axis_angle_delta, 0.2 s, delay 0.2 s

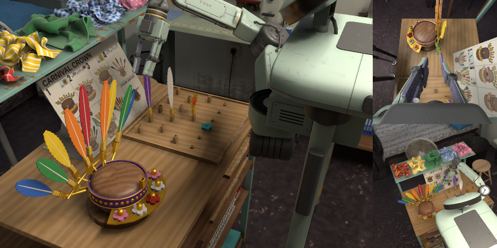R 651 -81 311, 1 56 -83, 100 -1 1, 30. Base. Camera 54 896 874, 35 -76 -56, -91 -42 1

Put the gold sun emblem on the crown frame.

position: -2.5 -9.0 -3.6; rotation: -1.00 0.08 -0.05 2.5
